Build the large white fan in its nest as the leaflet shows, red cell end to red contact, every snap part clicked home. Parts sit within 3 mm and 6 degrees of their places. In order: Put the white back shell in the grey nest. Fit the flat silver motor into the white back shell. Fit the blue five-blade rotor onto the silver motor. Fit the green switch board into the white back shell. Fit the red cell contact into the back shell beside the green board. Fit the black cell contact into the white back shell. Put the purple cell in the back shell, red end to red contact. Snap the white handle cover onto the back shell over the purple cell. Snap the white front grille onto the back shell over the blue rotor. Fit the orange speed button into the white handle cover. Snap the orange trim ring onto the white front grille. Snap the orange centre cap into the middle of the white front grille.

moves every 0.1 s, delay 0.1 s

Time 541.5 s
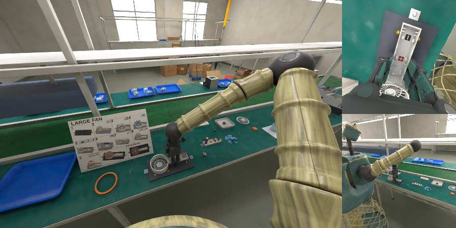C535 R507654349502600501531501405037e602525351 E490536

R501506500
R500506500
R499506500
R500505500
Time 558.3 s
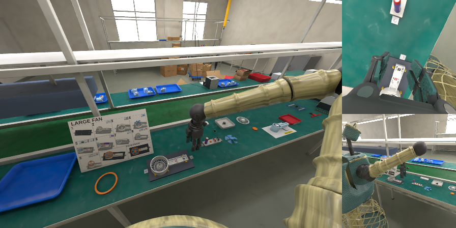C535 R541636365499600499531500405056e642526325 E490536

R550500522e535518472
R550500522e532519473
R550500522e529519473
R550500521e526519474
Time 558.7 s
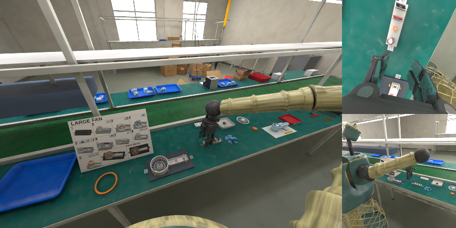C535 R563636374499600499531500405056e656535312 E490536

R550499521e524519475
R550499521e521519477
R550499521e518518479
R551500521e516518481
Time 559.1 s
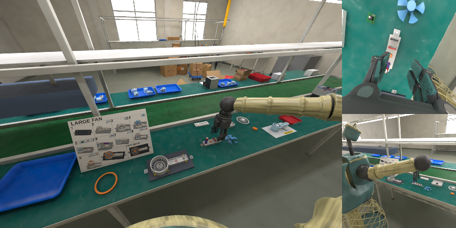C535 R585636383499600499531500405056e666544302 E490536

R551500522e513516484
R550500522e510514487
R548502521e508514490
R543511518e506512493
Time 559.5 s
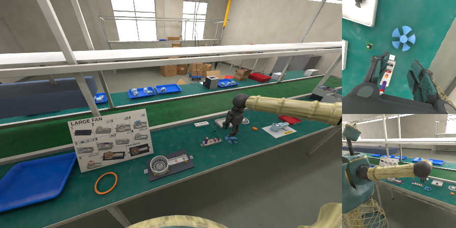C535 R606637392499600499531500405056e671552295 E490536

R535522515
R520526509
R507523504
R501514500
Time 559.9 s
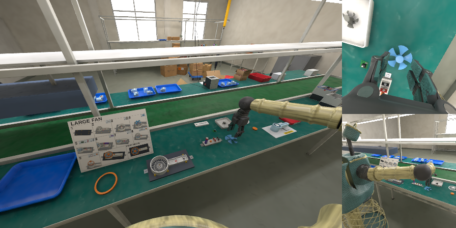C535 R616647396499600499531499405056e671554296 E490536

R499505499501500499500
R498501500
hold
hold
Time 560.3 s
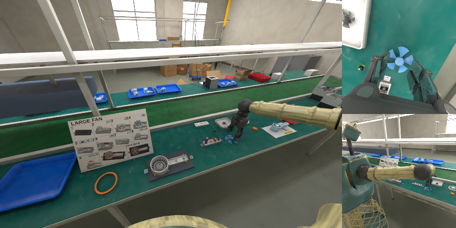C535 R616649396500600500531500405056e671554296 E490536

hold
hold
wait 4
R499507498500500500486
R498515496
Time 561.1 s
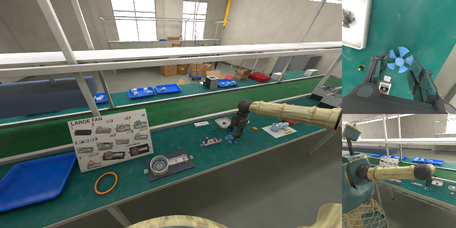C535 R616650396500600500531500405055e671554296 E490536

R499518497
R499516499
R499510499
R499504499
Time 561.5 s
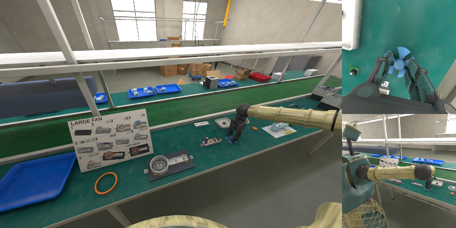C535 R616657395500600500531500405042e671555298 E490536

hold
hold
R500500500500500500474
hold
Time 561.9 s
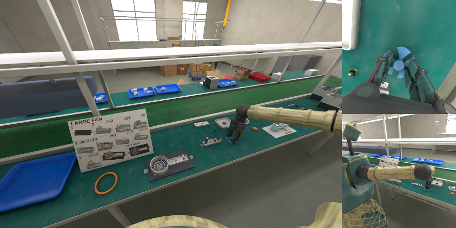C535 R616657395500600500531500405035e671555298 E490536

hold
hold
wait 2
R499488499500500500490
R499476499e504501492
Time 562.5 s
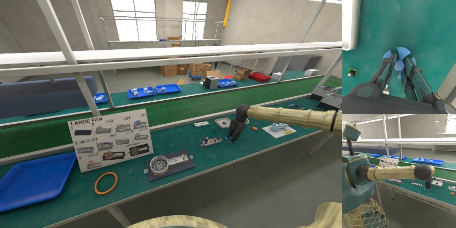C535 R616657395500600500531500405023e671555297 E490536

R499463499e505499489
R496456498e504497490
R483459494
R469469488
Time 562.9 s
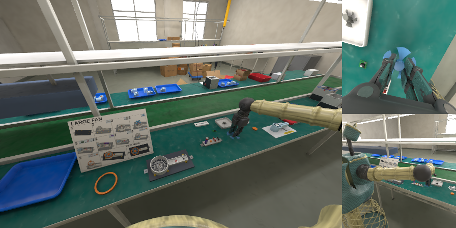C535 R614640394499600500531500405023e673554293 E490536

R459483484
R453494481
R451499480e490486514
R452500480e488486516
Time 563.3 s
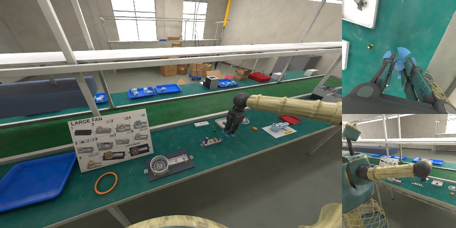C535 R596634387501600500531500405023e669547298 E490536

R452501480500499501500e486483517
R451500480e483482520
R451500480e480481522
R451501480e478481523
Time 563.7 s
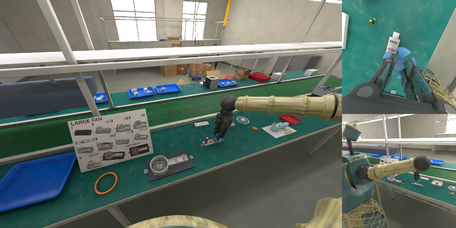C535 R576634379501600500532500405023e661538307 E490536

R452501480e475482525
R451500480e473481526
R451500480e470481527
R451500480e468482527
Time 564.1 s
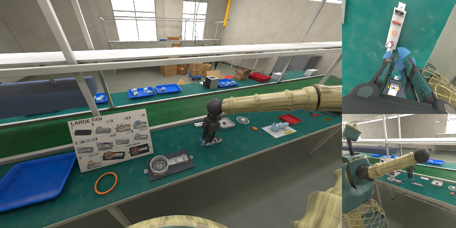C535 R554634370501600500532500405023e649529318 E490536

R452500481e466483527
R452500480499499501500e463482527
R451500480e460484527
R451501480e458486527
